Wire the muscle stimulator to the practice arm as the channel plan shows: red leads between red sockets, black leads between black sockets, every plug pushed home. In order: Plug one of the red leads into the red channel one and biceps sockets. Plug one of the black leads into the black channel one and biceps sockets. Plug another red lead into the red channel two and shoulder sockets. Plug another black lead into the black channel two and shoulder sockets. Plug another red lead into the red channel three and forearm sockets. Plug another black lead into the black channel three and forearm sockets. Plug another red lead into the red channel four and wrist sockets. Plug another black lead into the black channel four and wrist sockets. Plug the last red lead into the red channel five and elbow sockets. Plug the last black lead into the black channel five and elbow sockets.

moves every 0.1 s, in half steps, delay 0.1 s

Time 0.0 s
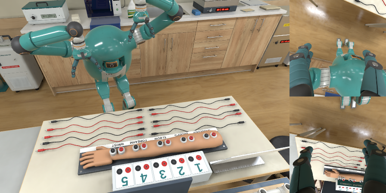C542 R416635449501600500591499542126t500425646i512574647m488574647e343596450 L491606496500600500409500458126t500575645i512426647m488426647e544585534

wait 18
Rt500501500i500499500m500499500 Lt500499500i500501500m500501500
R500498500t500509500i500491500m500491500 L500498500t500491500i500509500m500509500
R500496500t500512500i500488500m500488500 L500496500t500488500i500512500m500512500
Rt500511500i500489500m500489500 Lt500489500i500511500m500511500
Rt500508499i500490499m500490499 Lt500492500i500511500m500511500
Rt500507500i500489500m500489500 Lt500493500i500511500m500511500
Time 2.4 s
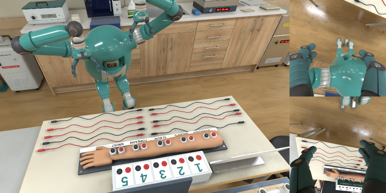C542 R416634449501600500591499542108t500436646i512562647m488562647e343596450 L491605496500600500409500458109t500564646i512437647m488437647e544584534

Rt500506500i500489500m500489500 Lt500494500i500511500m500511500
Rt500506500i500488500m500488500 Lt500494500i500511500m500511500
Rt500507499i500489496m500489496 Lt500494500i500511497m500511497
Rt500508500i500489492m500489492 Lt500493500i500511493m500511493
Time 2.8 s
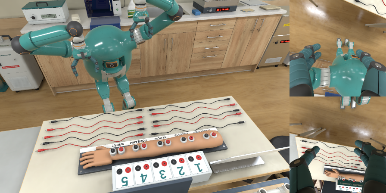C542 R416634449501600500591499542085t500445646i512548647m488548647e343596450 L491605496500600500409500458087t500555646i512452647m488452647e544584534

R500494500t500508500i500487485m500487485 L500494500t500492500i500512487m500512487
R499482502t500509497i500488487m500488487e504500490 L499482502t500491497i500512486m500512486e498480508
R499466502498500499500t500509494i500489492m500489492e507492485 L498466503498500499500t500491494i500511490m500511490e495462511
R500452500t500509490i500490497m500490497e507482488 L498452503t500491491i500511496m500511496e494452510
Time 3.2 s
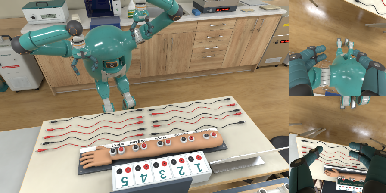C542 R416632449501600500591499542062t500454645i512533634m488533634e344596449 L491604496500600500409500458064t500547646i512466635m488466635e543583534

R499446502t500512486i500489499m500489499e511474490 L499448502t500490488i500510499m500510499e492454505
R499448502t500511489i500494499m500494499e509470494 L500450500t500489489i500505500m500505500e493456503
R500452500t500509494i500495500m500495500e505466499 L500452500t500491493i500505500m500505500e496456507
R500458500t500506498i500497500m500497500e504464500 L499456502t500493497i500504500m500504500e498458508
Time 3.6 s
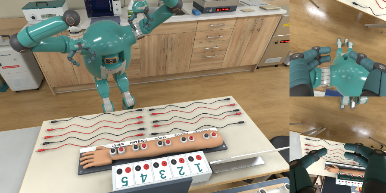C542 R415621449501600500591499542036t500468631i512522631m488522631e345591447 L491593497500600499409500458039t500534633i512477631m488477631e542573536

R502456501498500499500t500505500e503462502 L499456502498500499500t500494499e495456509
R500458500t500505500e502464504 L500458500t500494500e496458507
R500462500t500504500e502464504 L501462498500500500500t500497500e497460505
R501468498502500501500t500508498i500496498m500496498e502466504 L502468497t500495498i500503498m500503498e499462506
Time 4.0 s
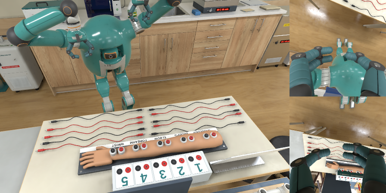C542 R415611449502600499591499542027t500475629i512519631m488519631e346583447 L491583497501600498409500458028t500526630i512481631m488481631e541563537

R502482497t500502500i500499500m500499500e501476503 L503482495502500501500t500498500i500501500m500501500e502470508
R502498497502500501500t500505498i500495498m500495498e504494498 L503498495503500502500t500496499i500503499m500503499
R501506498t500500501i500502501m500502501e503508495 Lt500492497i500506498m500506498
Re504504498 Lt500498500i500501500m500501500
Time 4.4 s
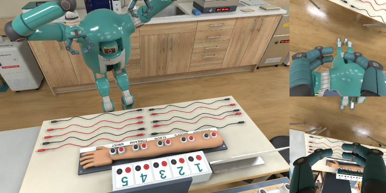C542 R416607449501600500591499542019t500480629i512517630m488517630e346578448 L491579496500600499409500458022t500522629i512483630m488483630e541557539

Lt500500501i500497501m500497501
R499496502
hold
B505504499
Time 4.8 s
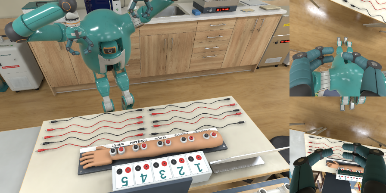C542 R416608449501600500591499542021t500480629i512518631m488518631e346579447 L491579496500600500409500458019t500519629i512483630m488483630e541557538

B514509497
B523516496
B531522495
B538527493
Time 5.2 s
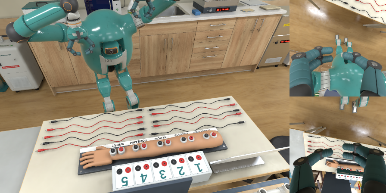C542 R420608446501600500591499542021t500480629i512519631m488519631e351579445 L495579493500600500409500459021t500519629i512482630m488482630e546557534

B544530491
B548533491
B550534491
B551535491
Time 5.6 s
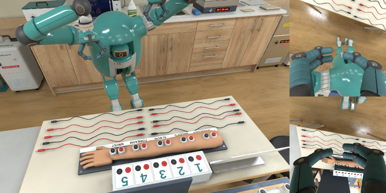C542 R437608435501600500592499539021t500480629i512519631m488519631e367579435 L513579480500600500408500461021t500519629i512482630m488482630e565557520

B550534490
B547532491
B542529492
B536525493
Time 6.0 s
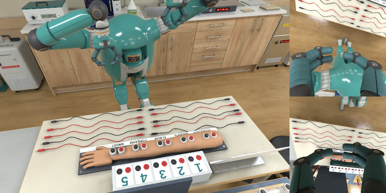C542 R456608421501600500593499537021t500480629i512519631m488519631e386579424 L534579464500600500407500463021t500519629i512482630m488482630e586557503

B529520494
B521515496
R496498502500500500500 B512509498
hold
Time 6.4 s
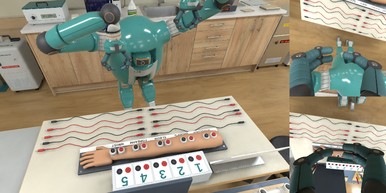C542 R467608412501600500594499535021t500480629i512519631m488519631e398579416 L546579453499600500406500465021t500519629i512482630m488482630e599557492

hold
hold
hold
hold
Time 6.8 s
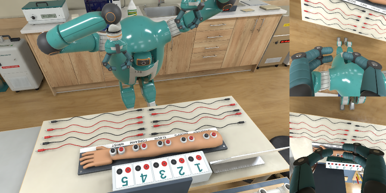C542 R468607412501600500594499535021t500480629i512519631m488519631e399578416 L546579454500600500406500465021t500519629i512482630m488482630e599557491

hold
hold
hold
hold
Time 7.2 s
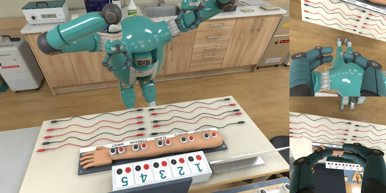C542 R468608412501600500594499535021t500480629i512519631m488519631e399579416 L547579453500600500406500465021t500519629i512482630m488482630e600557491

R502502501501500498500
R502504504504498498500
R505508508508498495500
R510512511511498490500e490502505
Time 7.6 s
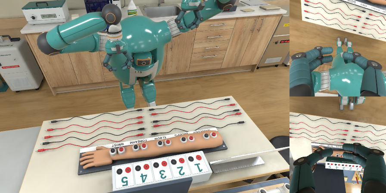C542 R468608412502600502593498536021t500480629i512519631m488519631e398579416 L547579453500600500406500465021t500519629i512482630m488482630e600557491

R512514515515498488500e487504506
R513514517518496485500e484506507 L500500500
R518516520520498482500e480506509
R520516521522500479500e477508511
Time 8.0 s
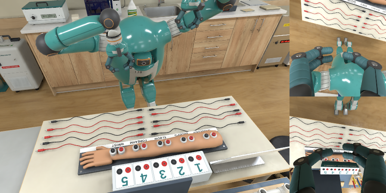C542 R471611415510599512592487537021t500480629i512519631m488519631e396580417 L547579453500600500406500465021t500519629i512482630m488482630e600557491

R523514524526500473500e473510514
R528510524528502470500e469510516
R529506522527506467500e469514516
R532502517529510464500e468516518
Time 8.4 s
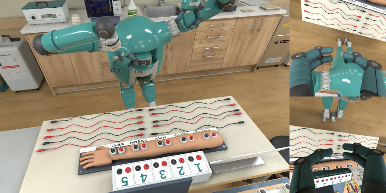C542 R476613421527591530588464532021t500480629i512519631m488519631e390582419 L547579453500600500406500465021t500519629i512482630m488482630e600557491

R534496509529514459500e465512523
R535490500529520459500e464512525
R533484488528528458500e463508529
R530482469527534456500e464506532
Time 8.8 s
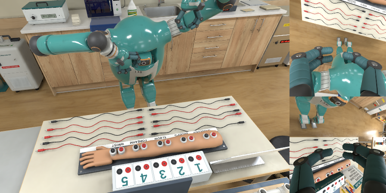C542 R484612423554572543576436512021t500480629i512519631m488519631e383584424 L547579453500600500406500465021t500519629i512482630m488482630e600557491

R525478452524542456500
R515482434522550460500
R499488413520558463500
R483496394518566467500
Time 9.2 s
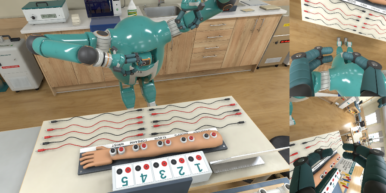C542 R490607413584543533551417478021t500480629i512519631m488519631e376586430 L547579453500600500406500465021t500519629i512482630m488482630e600557491

R462510378517572473500
R437526370516578482500
R408544367515582491500
R379564372516586500500
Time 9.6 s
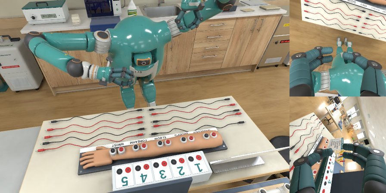C542 R483609387597523488514415450021t500480629i512519631m488519631e368587440 L547579453500600500406500465021t500519629i512482630m488482630e600557491

R350584385518588509500
R324598409520588517500
R306610438525586525500
R304616472530582528500e487488544
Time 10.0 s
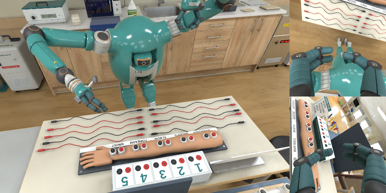C542 R452626361571533437482422440021t500480629i512519631m488519631e363584451 L547579453500600500406500465021t500519629i512482630m488482630e600557491

R321602498527570533500e490494536
R353558506515546540500e491496530
R377524509511526544500e494490529
R390510515512516545500e495490527
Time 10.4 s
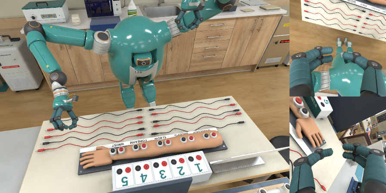C542 R413647357523556421470426439021t500480629i512519631m488519631e361582459 L547579453500600500406500465021t500519629i512482630m488482630e600557491

R398514525519512542500e496492526
R407512533522508537500e496494526
R415514539524504533500e498492527
R425514546526502530500e497496524
